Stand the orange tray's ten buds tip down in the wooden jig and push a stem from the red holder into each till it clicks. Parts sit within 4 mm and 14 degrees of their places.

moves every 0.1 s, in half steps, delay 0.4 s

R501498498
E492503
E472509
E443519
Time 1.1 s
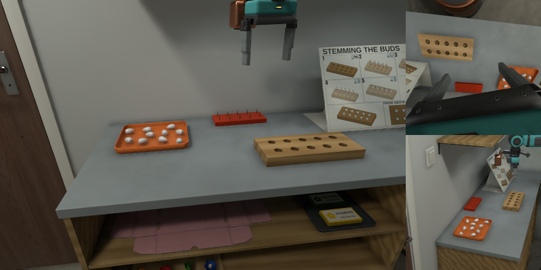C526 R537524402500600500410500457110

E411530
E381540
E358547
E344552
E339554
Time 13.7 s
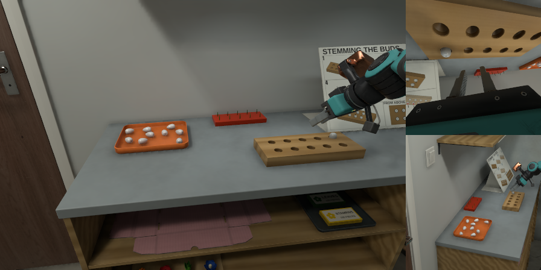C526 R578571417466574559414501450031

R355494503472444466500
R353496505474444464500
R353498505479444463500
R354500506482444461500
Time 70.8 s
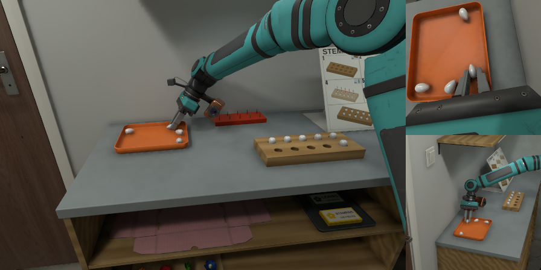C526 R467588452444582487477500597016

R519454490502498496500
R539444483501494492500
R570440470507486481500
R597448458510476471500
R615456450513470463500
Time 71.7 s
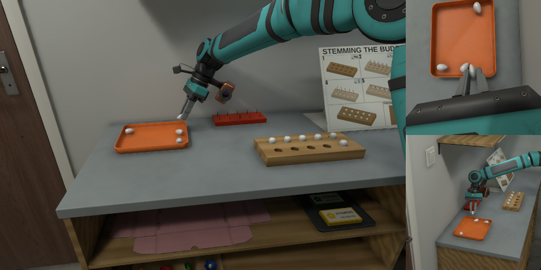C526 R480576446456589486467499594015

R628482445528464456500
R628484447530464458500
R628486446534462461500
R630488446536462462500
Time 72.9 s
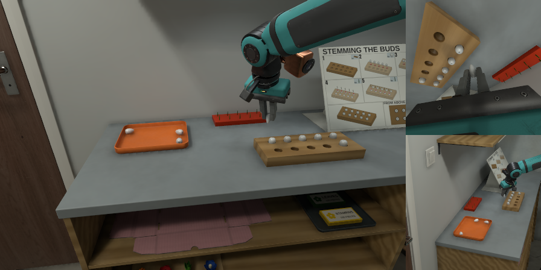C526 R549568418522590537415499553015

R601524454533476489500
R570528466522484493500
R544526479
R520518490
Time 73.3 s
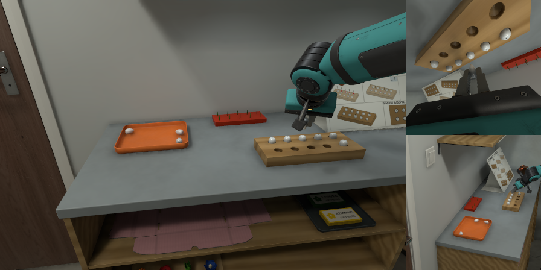C526 R572569408522574564406500533015

hold
hold
hold
R500500498
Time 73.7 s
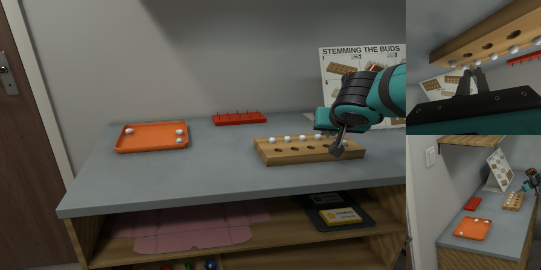C526 R584574403518564574403500524015

R500506498
R500514498
R500520498
R500524498
R500524498
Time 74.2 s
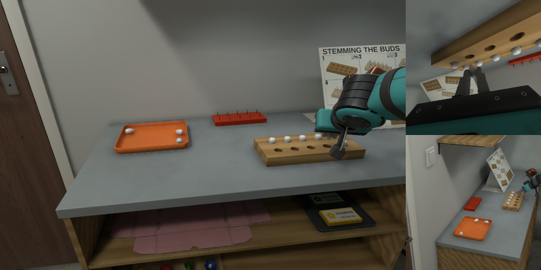C526 R585575403518564574403500524015

R502520498
R502512498500498500513
R502506498
R500500498
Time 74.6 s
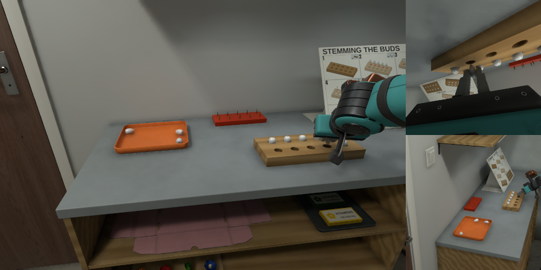C526 R584579403518564574403500524015

hold
hold
hold
R500486498
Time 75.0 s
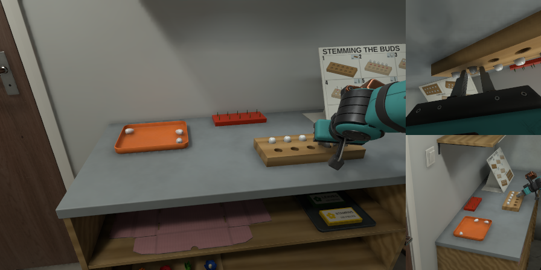C526 R585581403518564575403500523028

R498474498
R486458502498494500500
R472452504494486500497
R460456506490476502500
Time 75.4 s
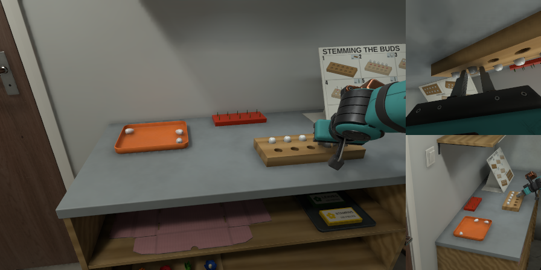C526 R585581403518564575403500523028

R454466506486466503500
R453476508484460503500
R452482509482456501500
R451484510482454498500
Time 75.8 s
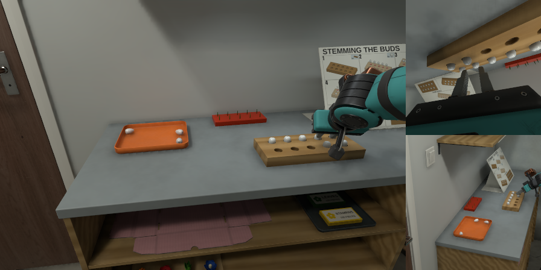C526 R581574403514566574402501518025

R445486509480450498500
R439488509476442495500
R433488510475434492500
R427490511474428489500
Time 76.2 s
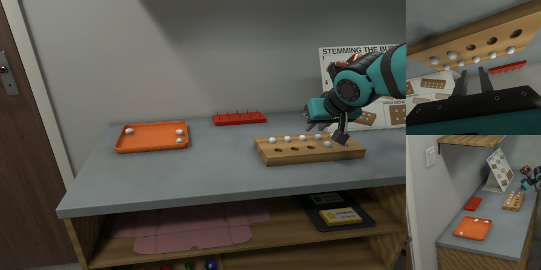C526 R573570405496574567400500494025

R426490512473426486500
R425492511475426483500
R427494511478426479500
R427496511479426477500
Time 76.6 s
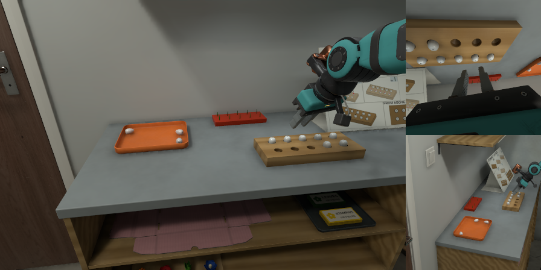C526 R560568407476585548412501453025

R428496512481426475500
R427498512485426472500
R428498511488426470500
R428500512492426468500
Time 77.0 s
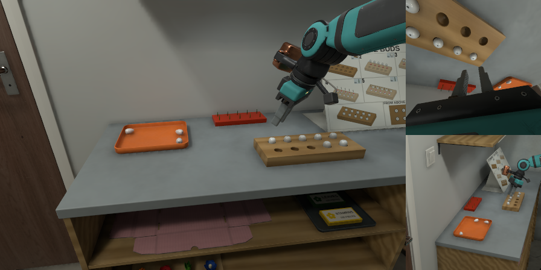C526 R546567410471593522442501418025

R427500511496428470500
R427502510500428469500
R427502510503428469500
R428502511506428469500
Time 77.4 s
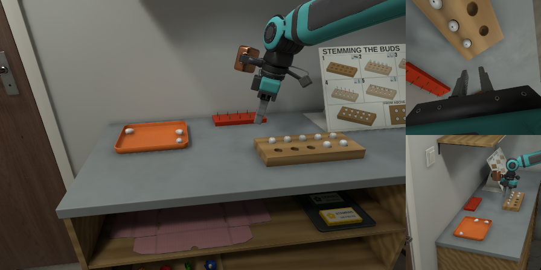C526 R535567412482598505480501402025

R427502513510428471500
R427504512514428473500
R428506512518428475500
R428506513521428477500
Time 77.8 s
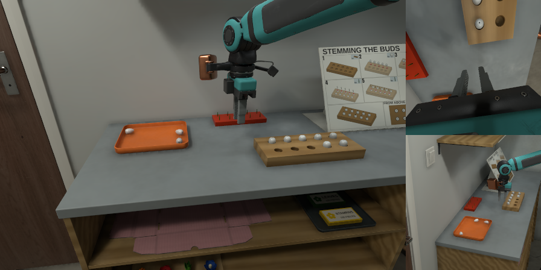C526 R519568415504600502532501405025

R427506513522428480500
R428508513524428483500
R426510513526426486500
R425512512529426489500
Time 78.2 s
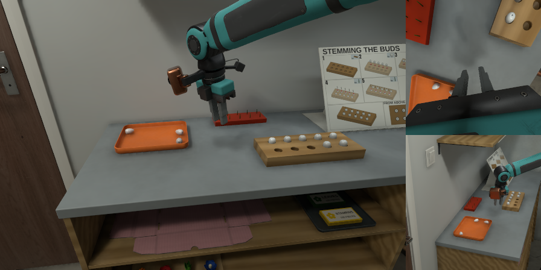C526 R508569417516598514567500425025

R423516513532428492500
R423522514530432497500
R427526513526440499500
R444530509519458502500
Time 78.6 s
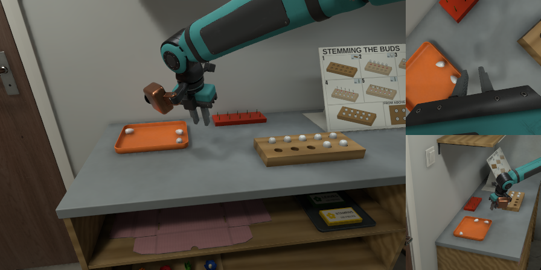C526 R494571419515592537593500463025

R466528506510476503500
R486518502
R496508501500498502500
R502500500
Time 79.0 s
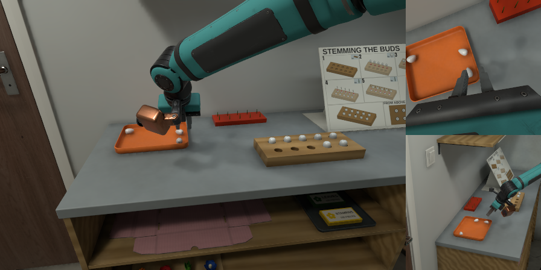C526 R480575422499583555600499504025

hold
hold
hold
hold
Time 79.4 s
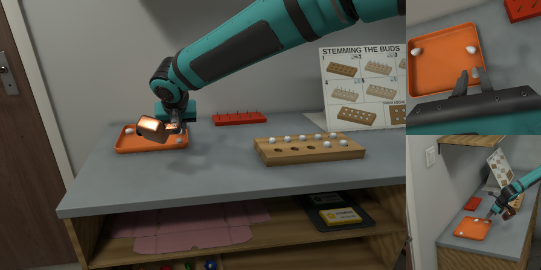C526 R476579423494582557599500511025

R504496499
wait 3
R502502500
R502508500
R500520498500498500500
R500528498
R500534498
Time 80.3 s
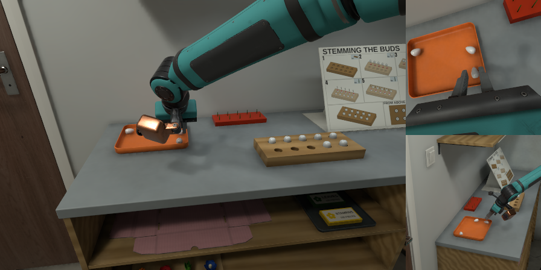C526 R477579423494582557599500510025

R502534498
R502528498
R502518498
R502508500
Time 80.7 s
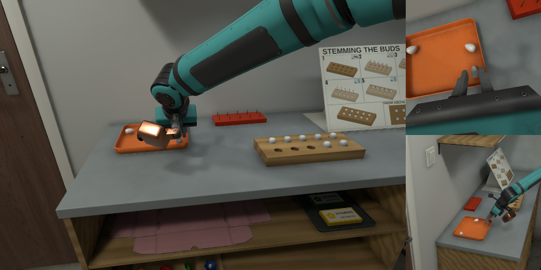C526 R476583422494582557599500511025

hold
hold
R502496500500500500488
hold
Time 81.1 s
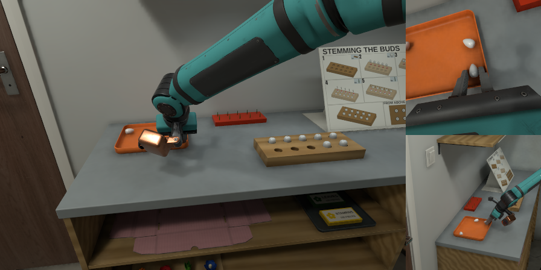C526 R476588422494582557599500511025

hold
hold
hold
hold
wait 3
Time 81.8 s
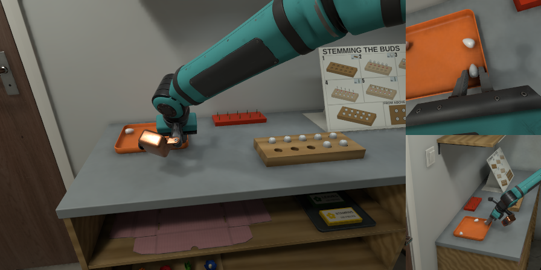C526 R476588422494582557599500511020

hold
R502486500
R506472499
R521452494496506501500
R543438489488514500500
R574436484473532500500
